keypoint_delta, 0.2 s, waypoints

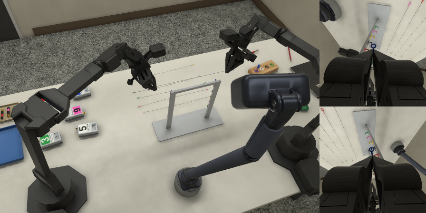R 292 754 737, -39 83 -40, 36 -26 -89, 0. L 17 760 644, 54 84 -4, -31 24 92, 0. Camera 1005, 4 80 59, 100 -4 0

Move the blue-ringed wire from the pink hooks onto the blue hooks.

R501498497500501500500501500 L501498497500501501500501501
